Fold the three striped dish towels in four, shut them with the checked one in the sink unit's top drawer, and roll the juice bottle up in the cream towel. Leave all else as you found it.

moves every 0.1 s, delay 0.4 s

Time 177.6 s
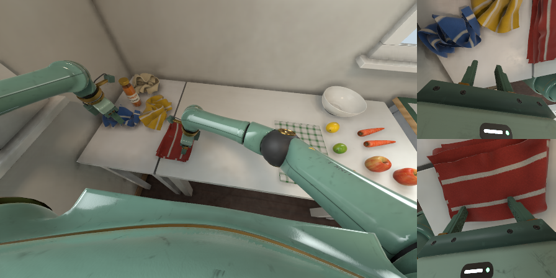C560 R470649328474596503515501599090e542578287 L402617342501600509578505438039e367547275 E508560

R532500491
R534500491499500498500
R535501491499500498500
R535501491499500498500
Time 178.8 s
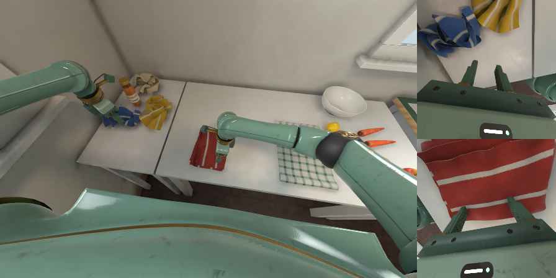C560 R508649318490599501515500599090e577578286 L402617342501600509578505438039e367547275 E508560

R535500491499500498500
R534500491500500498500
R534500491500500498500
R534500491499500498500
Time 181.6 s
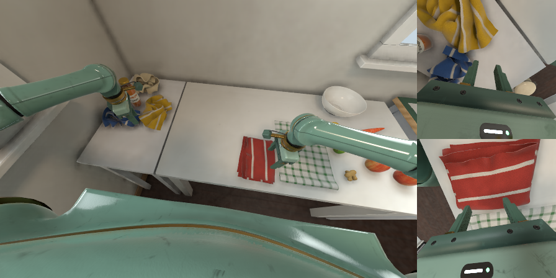C560 R562635304490600501510500599068e621561259 L417624348502600506532505405033e375553286 E508560

R499485500501499503500 L513507504499517501500
R497483501501498504496 L512508504500515501500
R492482502502496508500 L510508503500509501500
R488480504504495513496 L507509503
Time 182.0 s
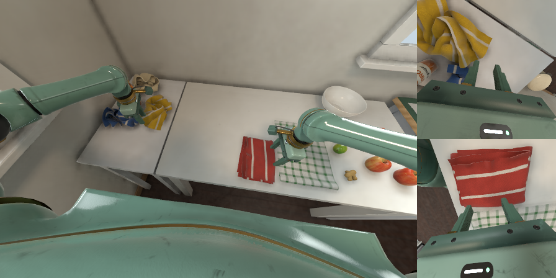C560 R562629304486599502508499600060e623558257 L423627350502600505507504400033e379556290 E508560

R485479505505494516500 L505510502
R483478505506494516496 L505511501501500500500
R483477506506494516500 L504511501
R483477506506494516496 L503511502
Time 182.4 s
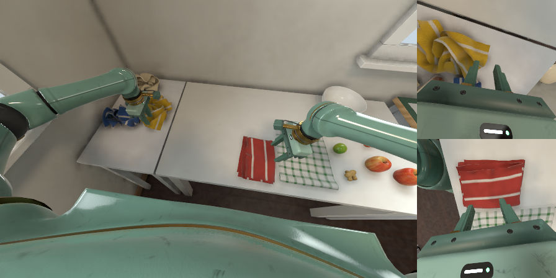C560 R559622305476597504504497600052e625555255 L428631352501600503489503401033e384559294 E508560

R483477506505493516500 L504511502
R483476505505493516496 L504511501
R484475506506494516500 L503511501
R485477505506495515500 L504510501
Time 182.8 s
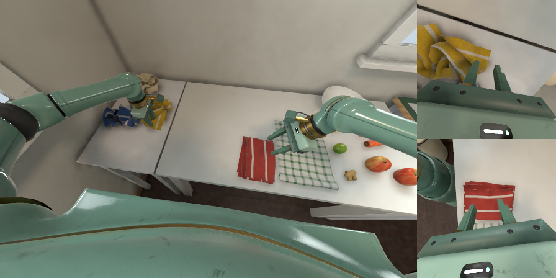C560 R553613307457590508497490599048e627554251 L430635353501600504489504401033e386562295 E508560

R490486502503496510500 L503506501
L501502500
R499499500
hold
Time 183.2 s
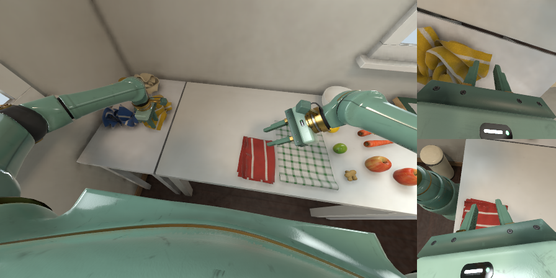C560 R545602310435575510490479597040e628554249 L431641354501600504489504401033e389564296 E508560

hold
hold
L500510500
L500519500
L501518499
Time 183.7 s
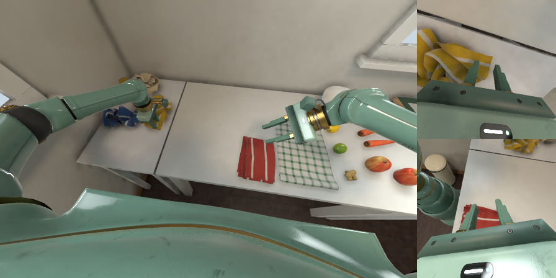C560 R544599311430571509489477597040e627555249 L432642354501600504489504401033e390565296 E508560

L500511499
L500508500
L500507500
hold
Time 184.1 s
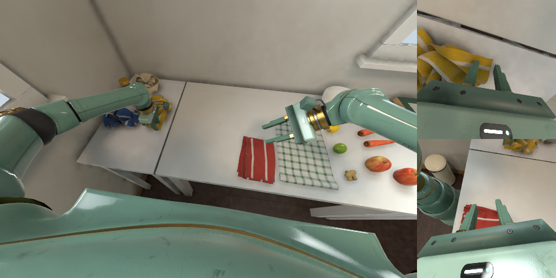C560 R544600311430571509489477597040e627555249 L432647354501600504489504401033e391567296 E508560

hold
hold
L500501500500500500495
L500501501500500500487
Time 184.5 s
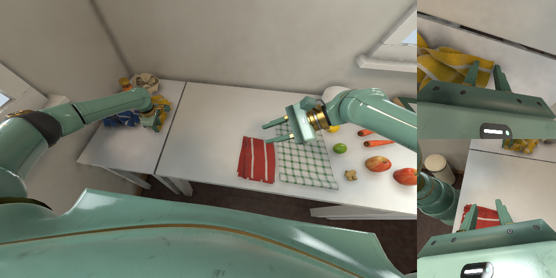C560 R544600311430571509489477597040e627555249 L432650354501600504489504401033e393569296 E508560

L500501503501500500500
L500501504502500500493
L500501504
L500501504502500500494
L500501505503500500494
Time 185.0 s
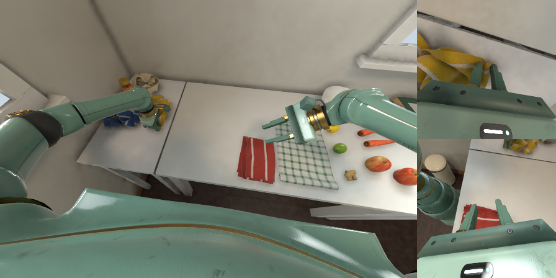C560 R544600311430571509489477597040e627555249 L432650354501600504489504401020e393569297 E508560

L500501506504500499495
L500501504503500499500
hold
hold
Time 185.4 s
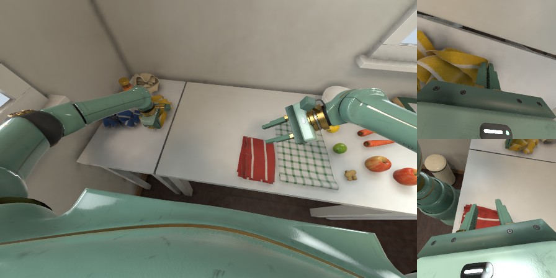C560 R544600311430571509489477597040e627555249 L432650356501600507489507401003e393570297 E508560

hold
L500500500
hold
hold
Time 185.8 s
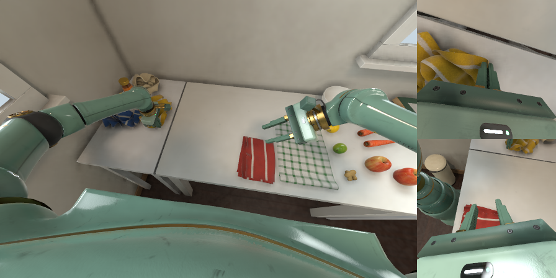C560 R544600311430571509489477597040e627555249 L433650358502599510489511401002e393570296 E508560

L503482496498500500500
L507464492496500500500
L509456491496500501500e492478505
L509459491495500501500e495479506
L505474494
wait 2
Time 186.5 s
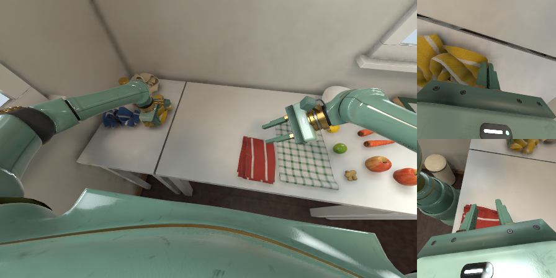C560 R544600311430571509489477597040e627555249 L434641356502600507489508401002e391567297 E508560

L500499500
hold
hold
hold
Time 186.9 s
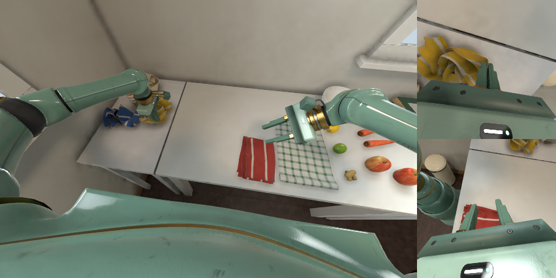C560 R544600311430571509489477597040e627555249 L436632354501600504488504401002e390561298 E508560

L507481496500500499500
L514463492499500497500
L516455490499500497500
L516456489499500497500
L516456490499500497500
L517456490499500497500
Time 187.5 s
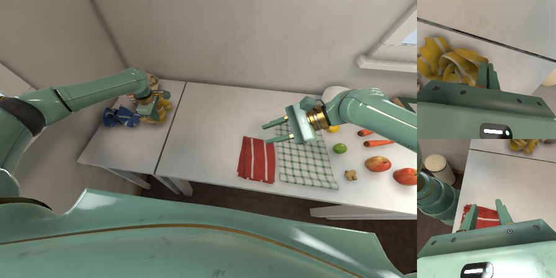C560 R544600311430571509489477597040e627555249 L437629353502600504488504401002e389560298 E508560

L518457489499500497500
L519458489499500497500
L520461489499502497500
L521463489500504496500
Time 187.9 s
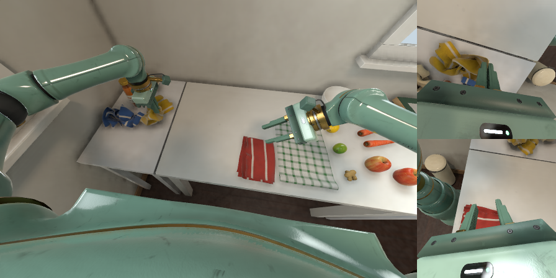C560 R544600311430571509489477597040e627555249 L444610349506600504489504401002e387552299 E508560

L523465489501504495500
L524466488501505494500
L524466488501505494500
L524467489501504495500
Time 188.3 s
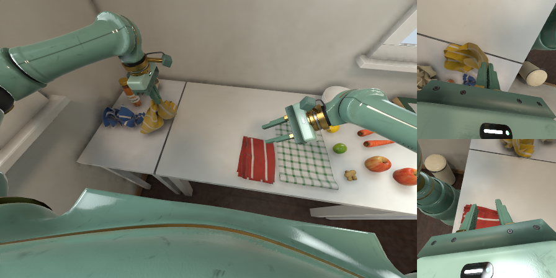C560 R544600311430571509489477597040e627555249 L452593345511599503488504401002e387545301 E508560

L524467489502505495500
L524467488502505495500
L524466488501505495500
L524466488501505495500
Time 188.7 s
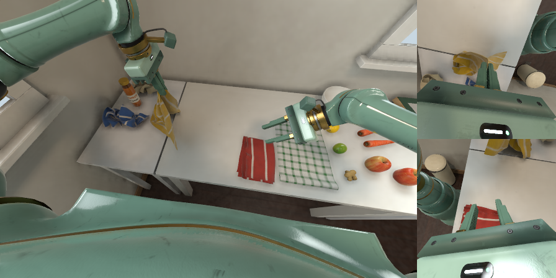C560 R544600311430571509489477597040e627555249 L462578340519598504482508402002e389539304 E508560

L524467489502505494500
L522469490502504495500
L513481493501502497500
L505493497
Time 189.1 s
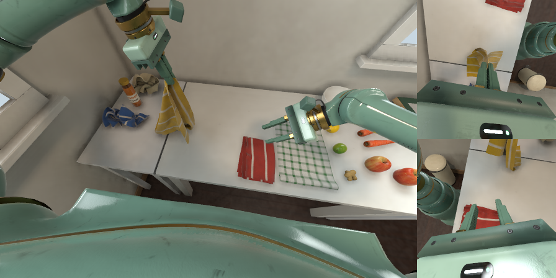C560 R544600311430571509489477597040e627555249 L472564335526596505476512404002e394532307 E508560

L500499499
hold
hold
hold
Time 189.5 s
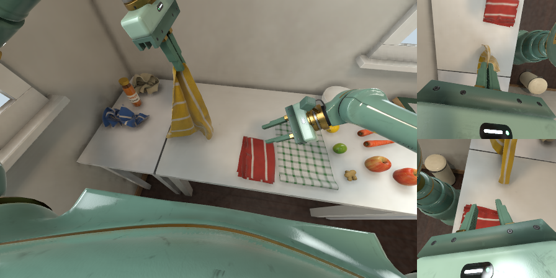C560 R544600311430571509489477597040e627555249 L481552331532595506471515406002e398526309 E508560

hold
hold
R500497499 L500497500
R500492499e499495497 L500492499e499489497
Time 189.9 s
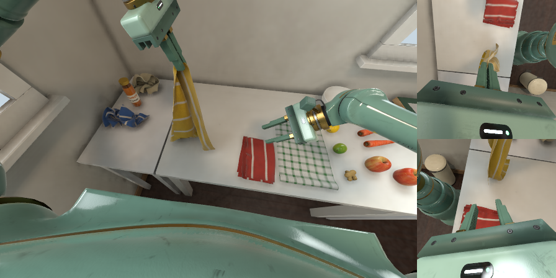C560 R544600311430571509489477597040e627555249 L481552331532594506471515405002e398526309 E508560

R500485499501500500500e498491496 L500485499e499480495
R500479499e497488496 L499478498e499475494
R500475499e497486497 L499474498e500474494
R500475500e497484497 L500474500e501474495
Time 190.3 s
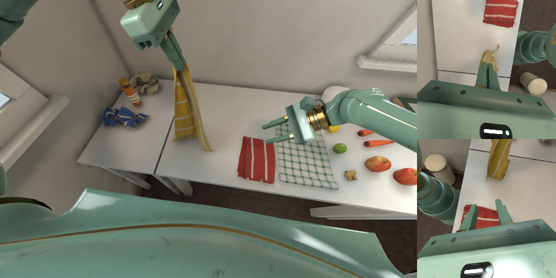C560 R544599311430571509489477597040e627555249 L481552331532594506471515405002e398526309 E508560

R500478500e497484497 L500479500e501478496
R500480499e497484497 L500480499e500478496
R500479500e497483498 L500479499e500478496
R499480499e497483498 L500479500e500478496
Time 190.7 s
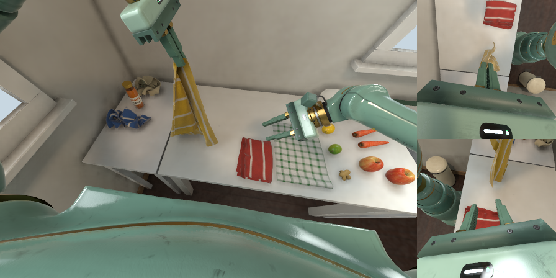C560 R544598313430571510489476596040e627557250 L481550333533594506471516406002e399523309 E508560

R500478500e497483498 L500479500e501478496
R500479500e497483498 L500479500e501479497
R500480500e497482498 L500479500e500479497
R500479500e497482498 L500478500e500477497
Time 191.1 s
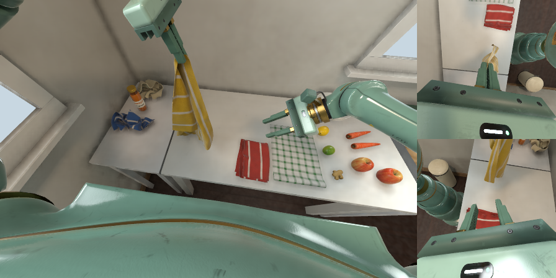C560 R545598316430571510489476596040e626559251 L482550335532594506471515405002e399522310 E508560

R500478499e497483498 L500478500e500477497
R500482499e497485498 L500482500e500480497
R500487500e496488498 L500488500e499484498
Re497495499
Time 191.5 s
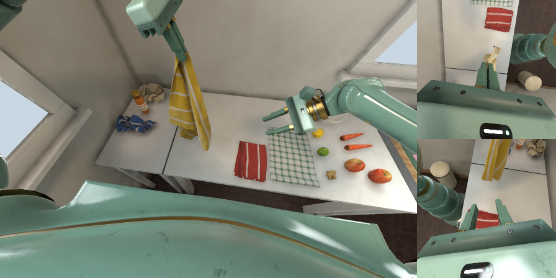C560 R545598318430571510489476596040e625561253 L482550338532594505471515405002e400522311 E508560

hold
hold
hold
hold
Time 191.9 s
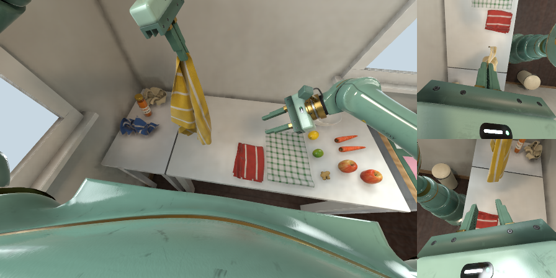C560 R545600320430571510489476596040e624564254 L482552340532594505471515406002e401522312 E508560

hold
hold
hold
hold
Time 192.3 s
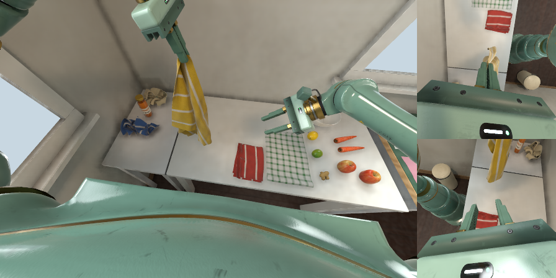C560 R545600320430571510489476596040e623564254 L482553340532594505471515405002e401523311 E508560

hold
hold
hold
hold
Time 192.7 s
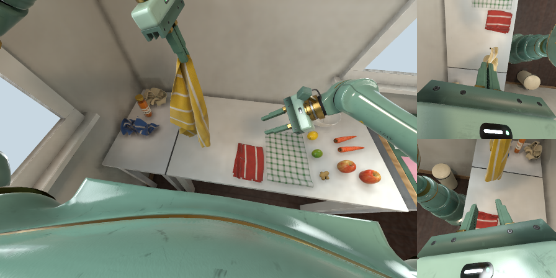C560 R545600320430571510489476596040e623564254 L482552340532594505471515405002e401523312 E508560

hold
hold
hold
hold
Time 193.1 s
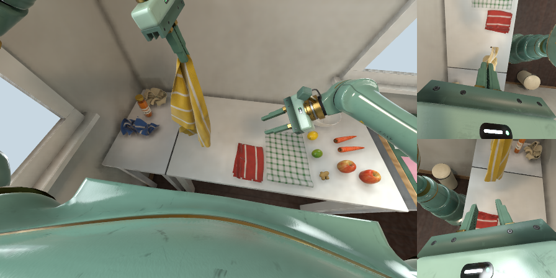C560 R545600320430571510489476596040e623564254 L482552340532594506471515405002e401523312 E508560

hold
hold
hold
hold
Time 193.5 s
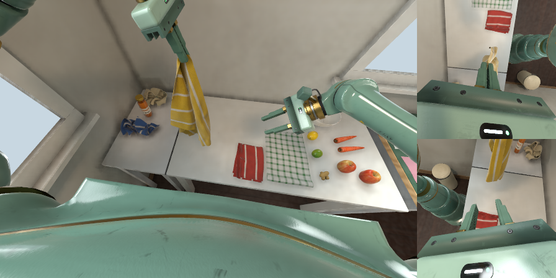C560 R545600320430571510489476596040e623564254 L482552340532594506471515405002e401523312 E508560

hold
hold
hold
hold
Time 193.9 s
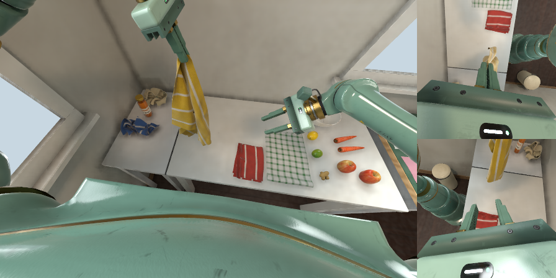C560 R545600320430571510489476596040e623564254 L482552340532594505471515405002e401523312 E508560

hold
hold
hold
hold
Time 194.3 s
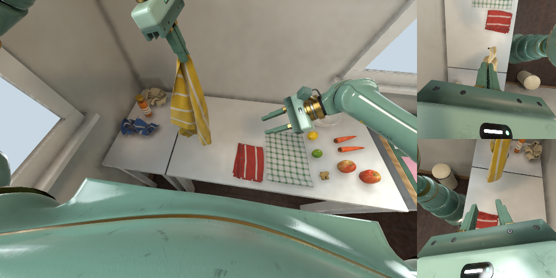C560 R545600320430571510489476596040e623564254 L482552340532594506471515405002e401523312 E508560

hold
hold
hold
hold
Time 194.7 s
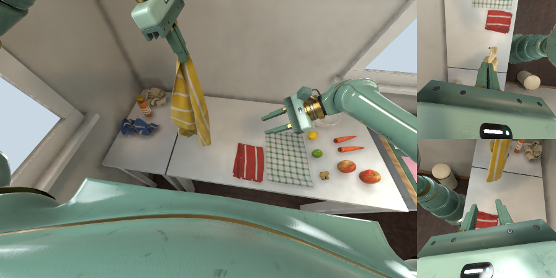C560 R545600320430571510489476596040e623564254 L482552340532594506471515405002e401523312 E508560

hold
hold
hold
hold
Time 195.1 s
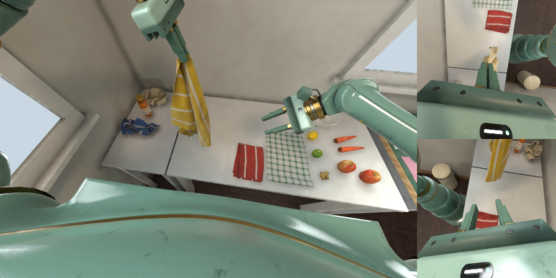C560 R545600320430571510489476596040e623564254 L482552340532594506471515405002e401523312 E508560

hold
hold
hold
hold
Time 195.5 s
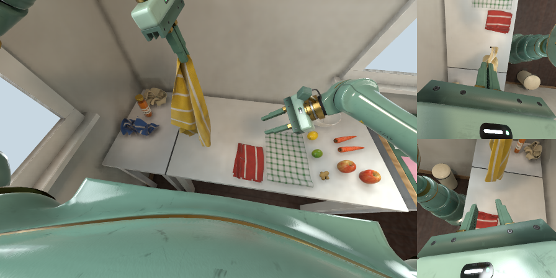C560 R545600320430571510489476596040e623564254 L482552340532594506471515405002e401523312 E508560

hold
hold
hold
hold
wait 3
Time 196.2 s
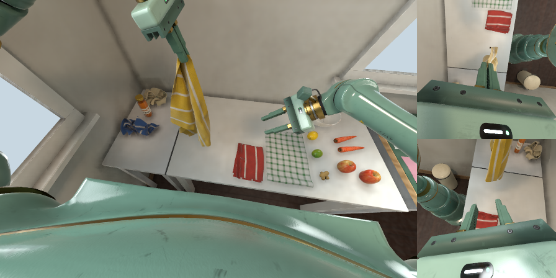C560 R545600320430571510489476596040e623564254 L482552340532594506471515405002e401523312 E508560

hold
hold
hold
hold
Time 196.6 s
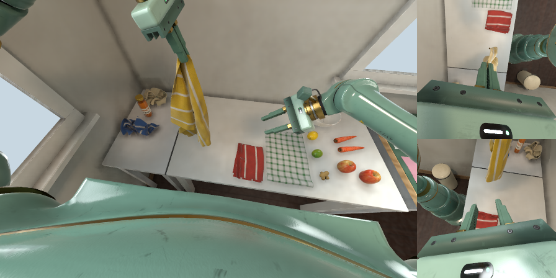C560 R545600320430571510489476596040e623564254 L482552340532594506471515405002e401523312 E508560

hold
R497501500499503501500 L500499501498494499500
R495502500499506502500 L501499502497488499500
R494503499499507503500 L501499502497486499500
R494502499500506503500 L501499502496486499500
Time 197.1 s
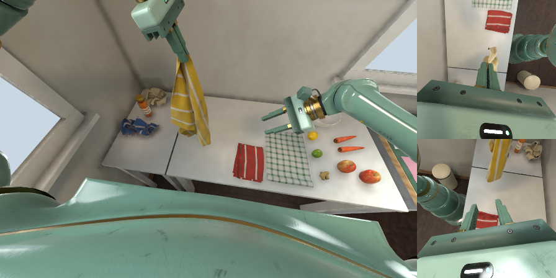C560 R545600320430571510489476596040e623564254 L482552340532594506471515405002e401523312 E508560

R494502500500506503500 L501499502496486499500
R494502500499507503500 L501499503496486499500
R494503500499507503500 L501499503496485499500
R494503500500507502500 L501499502496485499500
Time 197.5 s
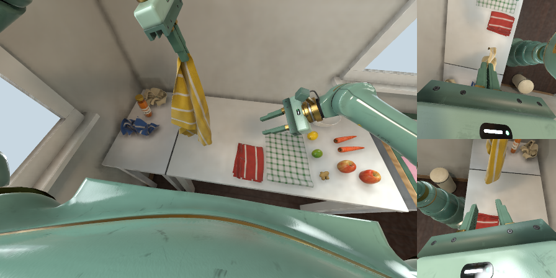C560 R544601320429569513495477597040e624565252 L483552341533594506482513402002e401522311 E508560

R495503500500507502500 L501499502497486499500
R495503499499507503500 L501499502497486499500
R495502500499506503500 L501499502496485499500
R494502500499506503500 L501499503496485498500
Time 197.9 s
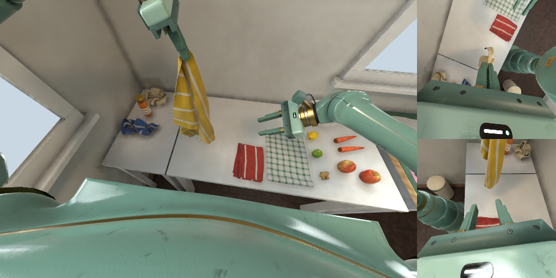C560 R541602320428566519506478597040e624566251 L483552342533594508503507400002e401520311 E508560

R494503500500507503500 L501499503497486498500
R494503500500507502500 L500499502497486499500
R495502499500507502500 L500499502496486499500
R495502500500506503500 L501499502496486499500
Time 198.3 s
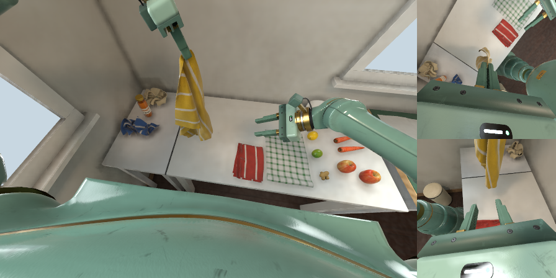C560 R539603321427563527518479596040e624568249 L484552343532594510528500404002e401518311 E508560

R495503500499506503500 L501499502496485499500
R494503500499507503500 L501499503496486499500
R494503499499507502500 L501500503496486499500
R495503499500507502500 L501499502496486499500
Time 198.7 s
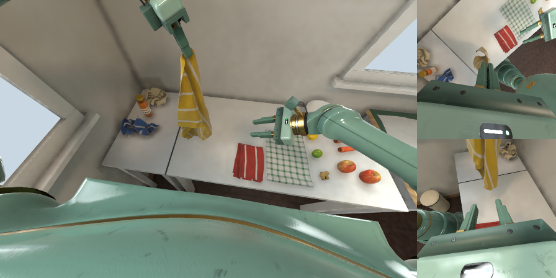C560 R536605321428561534528481594040e623569247 L484552345532594511548495412002e402516311 E508560

R495502500500506503500 L501499502497485499500
R495502500499506503500 L501499502497485499500
R495502500499507503500 L501499502496486499500
R494503500500507502500 L500499503496486499500
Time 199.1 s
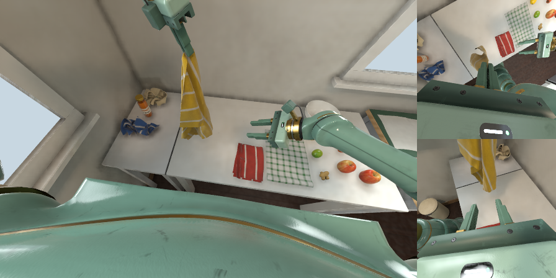C560 R534606321429558540538484591040e623572246 L485552346531594512565489425002e403514310 E508560

R494503500500507502500 L500499502496486499500
R495503500499507503500 L501500502496485499500
R495503499499506503500 L501499502497485498500
R495502499500506503500 L501499502497486499500
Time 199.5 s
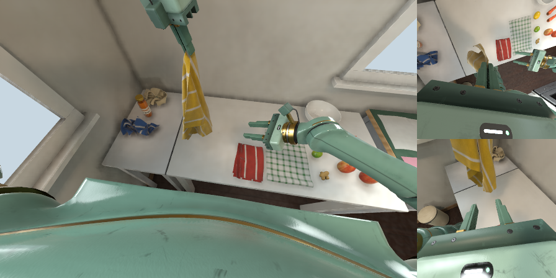C560 R532607321431556546547486587040e621575244 L485552347529595513580484442002e404511310 E508560

R495503500500507502500 L500499502496486499500
R495503500500507502500 L501499502496486499500
R494502500500507503500 L501499503496486499500
R495503499499507503500 L501499502496485499500
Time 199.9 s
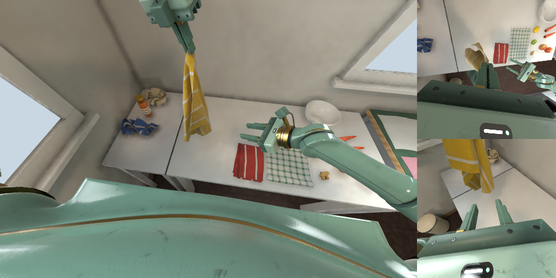C560 R529608321434553552556489582040e619579242 L485551348528595514590479461002e405509310 E508560

R495503499499506503500 L500499502497485499500
R494503500500506503500 L500499502497486499500
R495503500500507502500 L501500502496486499500
R495503499499507502500 L501500502496486499500
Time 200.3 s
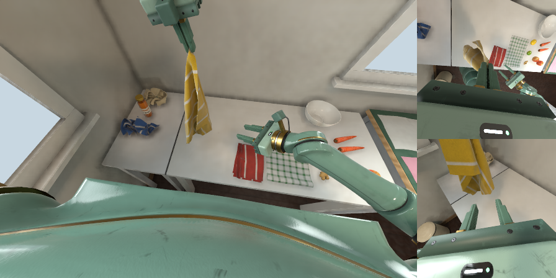C560 R528609321437551558563491577040e615585239 L486551349526595514595477480002e407507310 E508560

R495502500499507503500 L501499502497485499500
R495503500500506503500 L500499502497485498500
R495503499500506502500 L501499502496486498500
R495502499499506502500 L501499502496487499500
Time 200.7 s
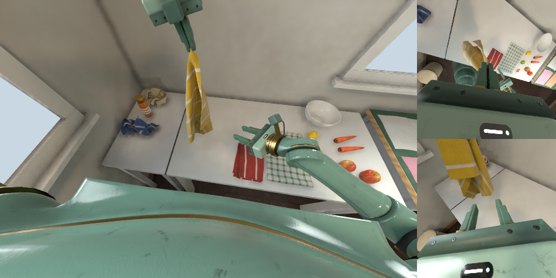C560 R525611321441549564572495569040e610591236 L486551350524596514597475505003e409504310 E508560

R497501499499505502500 L500499501498492500500
R499501500500502501500 L500499500500497500500
hold
hold
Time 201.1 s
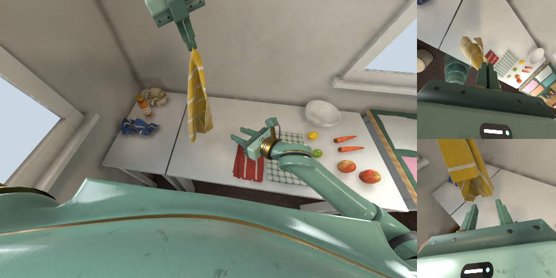C560 R523612321445547569578499562040e604597233 L487551352524596514593473527003e410502309 E508560

hold
hold
R500499499
hold
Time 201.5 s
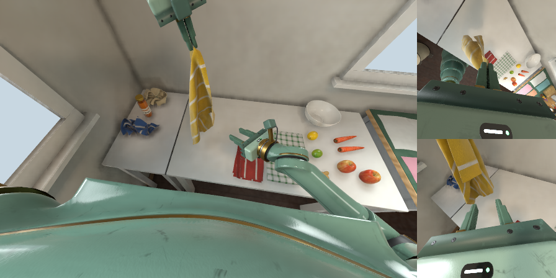C560 R522613321447547571581501559040e601599231 L487551352523596514590474534003e411501309 E508560

hold
hold
hold
hold
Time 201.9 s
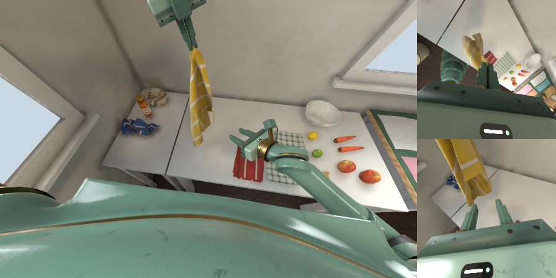C560 R522613321447547571581501559040e601599231 L487551352523596514590474534003e411501309 E508560

hold
hold
hold
hold
